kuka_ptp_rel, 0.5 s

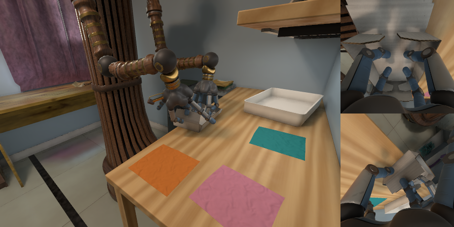R joints -14 11 15 91 23 -103 -91, 609 -109 875, -4 42 -90, -8 90 43, 29, tips 0 -25 179, 146 0 158, 0 23 178, -143 0 160. L joints -19 9 9 89 12 -94 -120, 602 73 828, 3 -24 -97, 66 73 -17, 55, tips 0 37 179, 38 0 179, 0 -37 179, -37 0 179. Torso joints 546. Base. Camera 1010 -642 1178, -62 68 -40, 75 66 -4

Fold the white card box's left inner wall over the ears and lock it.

R: PTP_REL {A1 -1.09, A2 -0.19, A3 -0.79, A4 -1.23, A5 0.09, A6 2.06, A7 1.18}
R: GRIP(31.1)
R: SET_middle({middle_x 0.1, middle_y 0.9, middle_z -0.4})
L: GRIP(58.8)
